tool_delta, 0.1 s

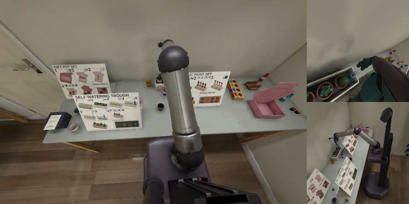R 168 542 702, 0 100 -1, 78 1 62, 90, tips 15 -6 124, 24 100 126, 6 99 125, -10 40 66, -22 39 60. Base. Camera 1589, 0 84 55, 100 0 0

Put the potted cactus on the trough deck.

done
